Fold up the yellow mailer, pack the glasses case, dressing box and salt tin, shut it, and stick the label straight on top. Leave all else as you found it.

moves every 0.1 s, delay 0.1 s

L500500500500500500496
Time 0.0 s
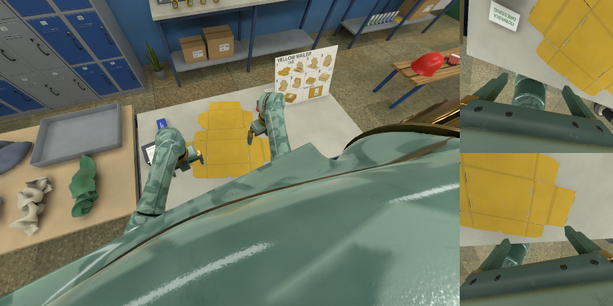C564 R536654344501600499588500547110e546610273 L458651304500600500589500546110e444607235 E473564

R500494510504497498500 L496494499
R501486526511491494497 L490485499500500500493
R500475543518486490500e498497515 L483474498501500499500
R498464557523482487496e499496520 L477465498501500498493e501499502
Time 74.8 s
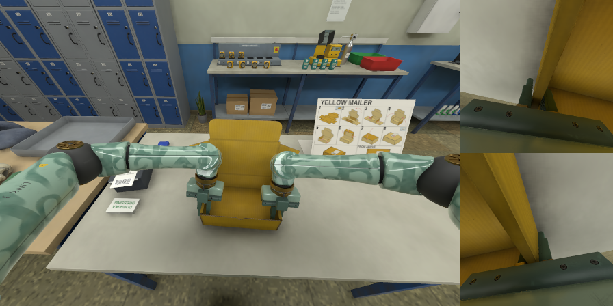C542 R539633308499595469600499494009e597553290 L477630311488593465599509490015e419559305 E505543

L496515499499502503500
L496517499498502503500
L495517498
hold
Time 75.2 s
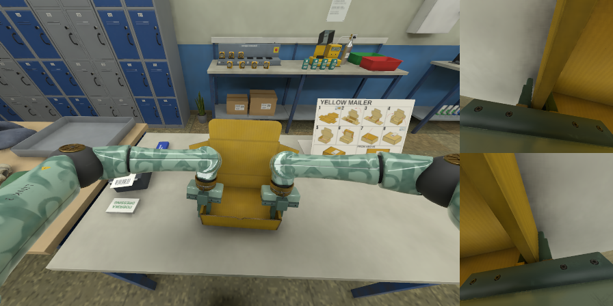C542 R539633308499595469600499494009e596553290 L477633311488594467599509490016e419560305 E505543

L495515497
hold
hold
R500502496494499496519 L499507495495501503513
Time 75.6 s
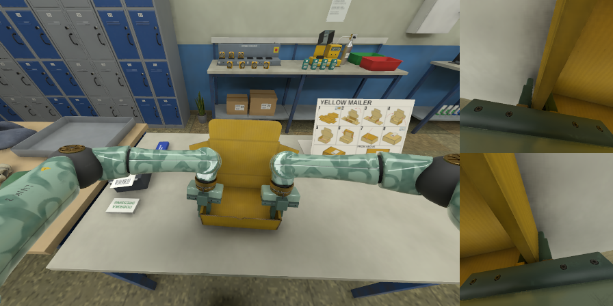C542 R539633308499595469600499494009e596553290 L477633312489594468599508490015e418561305 E505543

R499498494491498492500 L502499495496501502516
R498495494494498493500 L503488495501501499500
R498495496499499497500 L502476496507500497503
R500489498503500500500 L501459500513500495500
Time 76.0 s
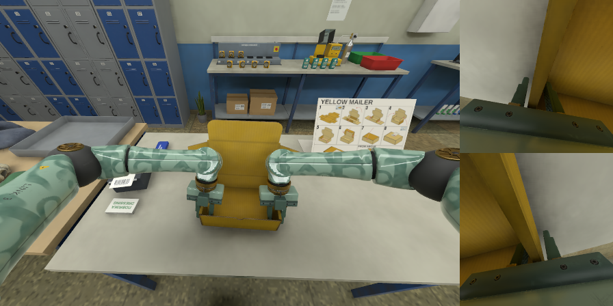C542 R539631306506593465600492496028e593551291 L478631309489595470599508490031e418559304 E505543

R501485499505500502503 L498451501515499495506
R500484500506500502500 L486455509513498496500e472474491
R500484501507501501500 L472464518511497497505
R499484501506501501500 L461479524508497499500
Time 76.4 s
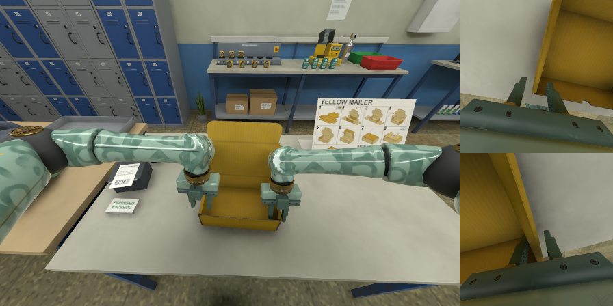C542 R539626306504596471600494495031e596547290 L476613312496599490600503493040e408548302 E505543

R500484500505500501500 L455490528505496500506
R500484500505500501500 L453495531504496501500
R500484500505500501504 L453496531504496501505
R500484500505500501500 L452497530504495501500
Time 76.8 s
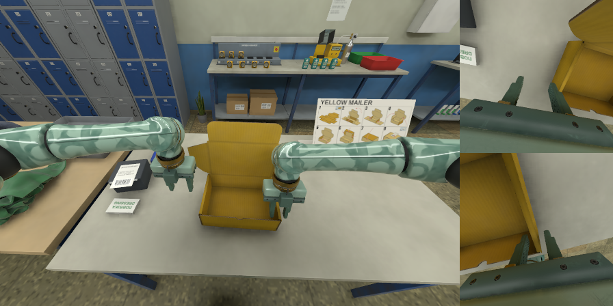C542 R539620306503598480600496494031e600542289 L458607323498600499600502498051e394544294 E505543

R500484500505500501506 L452497529504495500505
R502485500504499501500 L453496530504496500500
R504485501504498501508 L452496530505496501506
R506485502504497500500 L453496530505495501500
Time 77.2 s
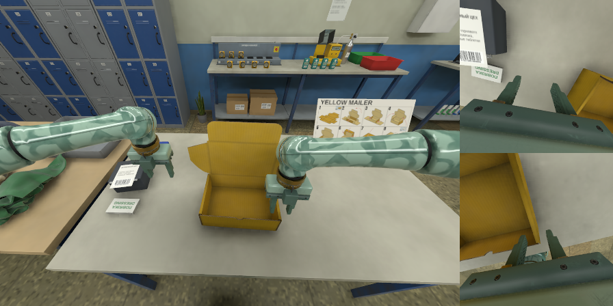C542 R539613307501599487600498494039e603538287 L438606336498600504600502505061e385545286 E505543

R508486502504496500510 L453496530505495501505
R510488503503494501500 L453496531504495501500
R512490504503493501511 L452496530504496501506
R513492504502493500500 L453495531505496501500
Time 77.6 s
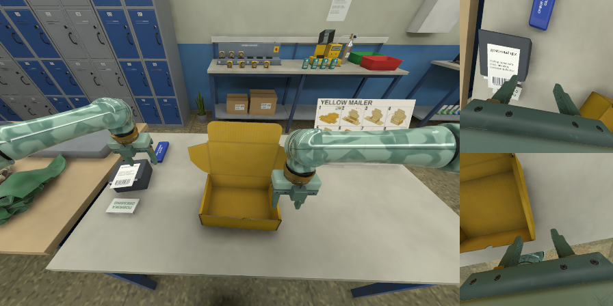C542 R542607308501600493600499500057e607535284 L417604349496599510599503512072e381545282 E505543

R513493503502493500511 L453496530505495500505
R512493503502492500500 L453496531505495500500
R512494503502493500506 L455496530505496501503
R511495503501494500500 L463496525504497501500
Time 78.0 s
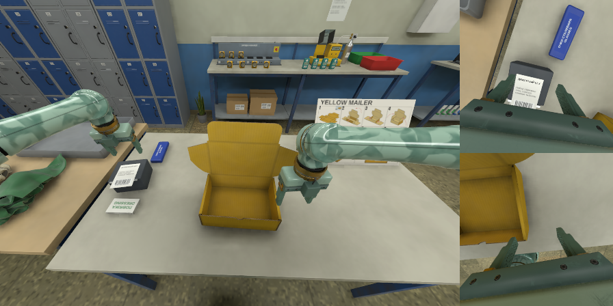C542 R548604310501600496599500511079e611534281 L397603361495599516598502519083e381546283 E505543

R508496502501496500500 L472497518503497501500
R504498501501498500500 L485498510
R501499500 L496499504
hold
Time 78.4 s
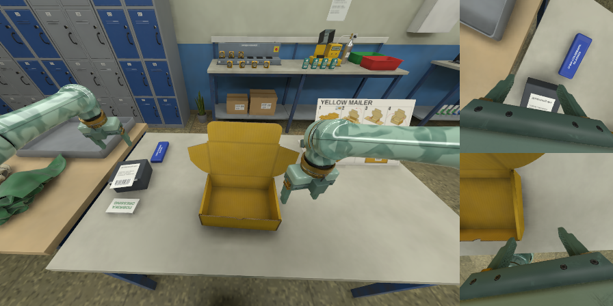C542 R551602311501600498598500517085e614534278 L384602369494598519597502523086e385546286 E505543

hold
hold
hold
R500499499
R500499497 L500499499
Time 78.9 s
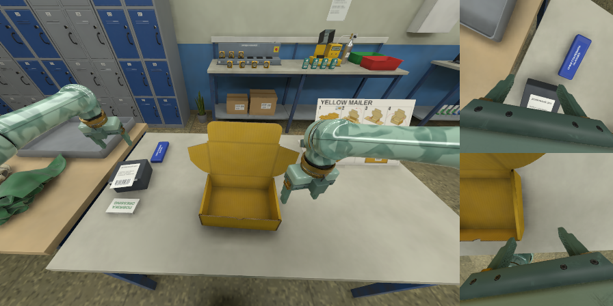C542 R551602311501600498598500517085e614533278 L384601369494598520597502523086e385546286 E505543

hold
hold
hold
B500501499
B501506489
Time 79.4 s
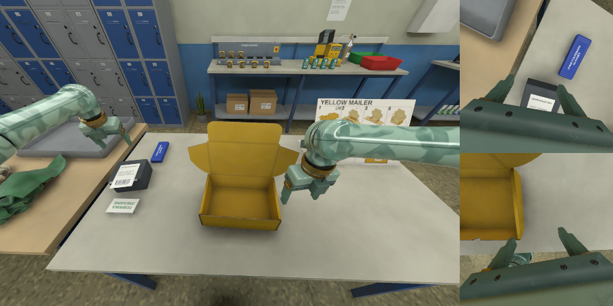C542 R551602310501600498598500517085e614533278 L384601369493598520597502523086e385546286 E505543

B502515471
B504524453
B505530443
B506531440
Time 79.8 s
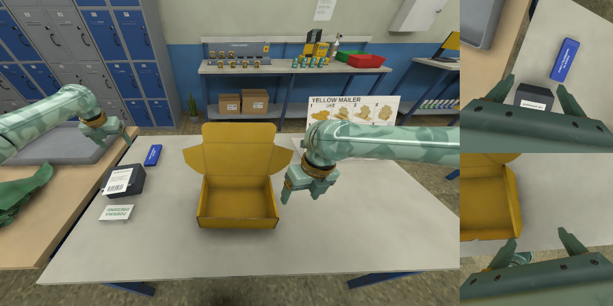C542 R551602310501600498598500517085e614533278 L384601369493598520597502523086e384546286 E505543

B505529445
B504523456
B502513474
hold
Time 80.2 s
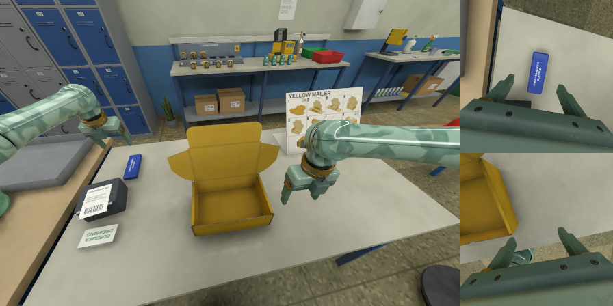C542 R551602310501600498598500517085e614533278 L384602369494598519597502523086e385546286 E505543

hold
hold
hold
hold
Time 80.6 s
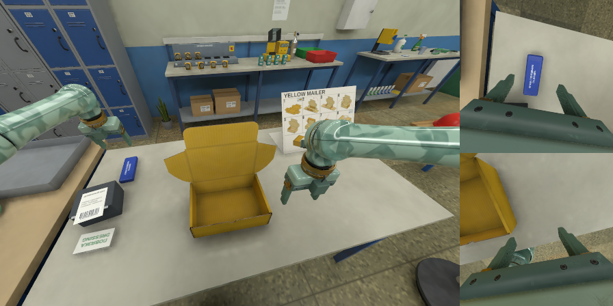C542 R551602310501600498598500517085e614533278 L384601369493598520597502523086e385546286 E505543

hold
hold
L500510498500499500500
L499523496500498499500
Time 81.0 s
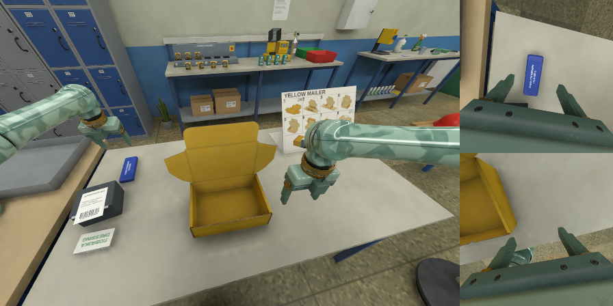C542 R551602310501600498598500517085e614533278 L384602369493598520597502523086e385546286 E505543

L499536494501496499500
L499543494501495499496
L499547494500496499500
L500546495500497499496
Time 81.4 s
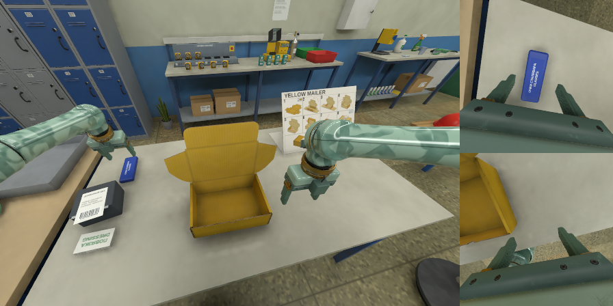C542 R551602310501600498598500517085e614533278 L384618367494598520596501528082e384552285 E505543

L500538496
L500529498501499500496
L500519500
L499511500500500500496
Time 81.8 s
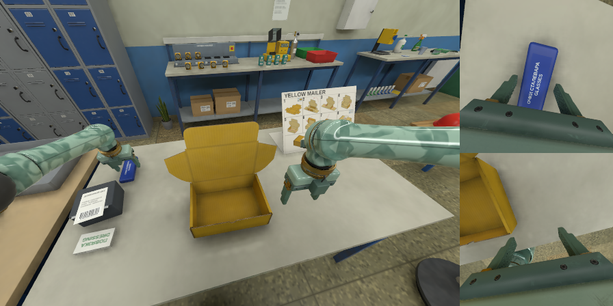C542 R551602310501600498598500517085e614533278 L384633366494598520595500531074e387559285 E505543

L500505500
L500501499500500500497
hold
L500499499500500500496
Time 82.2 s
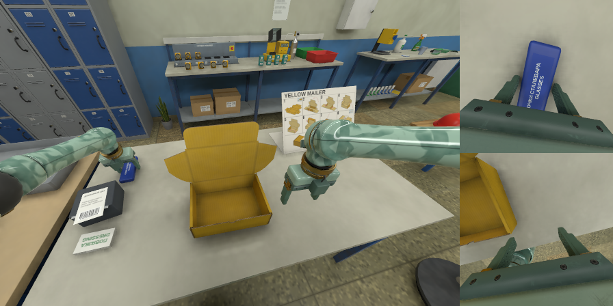C542 R551602310501600498598500517085e614533278 L384635366494598520595500531067e388561286 E505543

hold
L500499500500500500496
hold
L500499500500500500496
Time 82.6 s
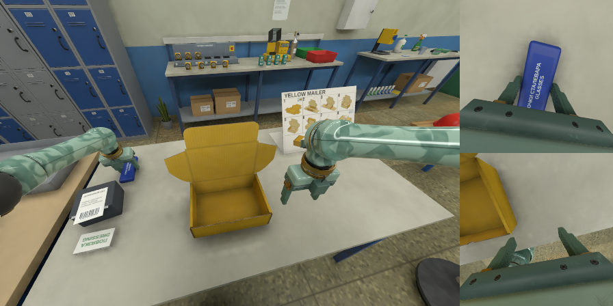C542 R551602310501600498598500517085e614533278 L384635366494598520595500531059e388561286 E505543

hold
L500500499500500500496
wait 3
L500487499
L500472500
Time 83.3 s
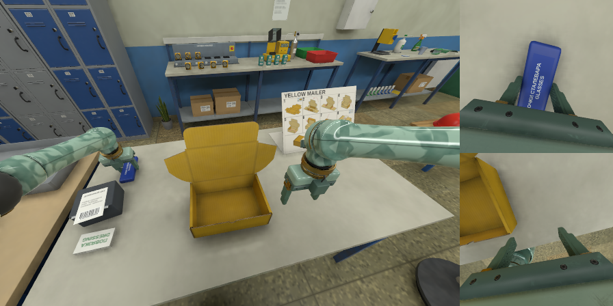C542 R551602310501600498598500517085e614533278 L384635366494598519595500531055e388560286 E505543

L500456500e489478495
L502447497500502500500
L510449487500508500500
L518459476500515500500
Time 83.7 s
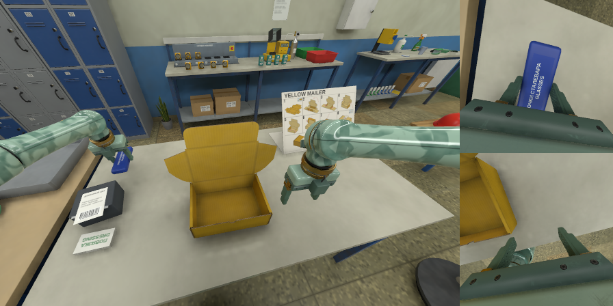C542 R551602310501600498598500517085e614533278 L384616365494598520596500528055e383553283 E505543

L526473465500522500500
L533485458500527500500
L536491454499529500500
L537493453499528500500
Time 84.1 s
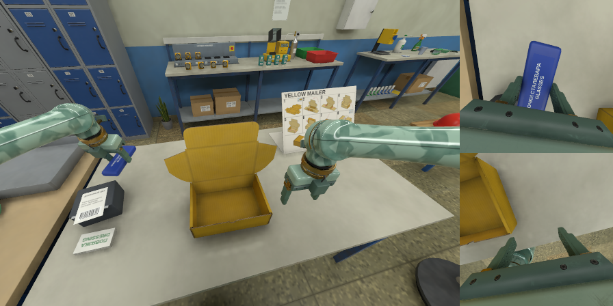C542 R551602310501600498598500517085e614533278 L396606350500598522600501496055e374548272 E505543

L536496453499525500500
L536498452499522500500
L536499452499520499500
L536500452499520499500
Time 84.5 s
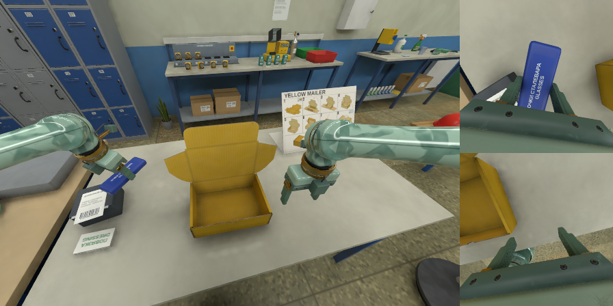C542 R551602310501600498598500517085e614533278 L411605331507598520593501462055e368546261 E505543

L536500452499519500500
L537500453499519500500
L538500454499519500500
L541500458499519499500
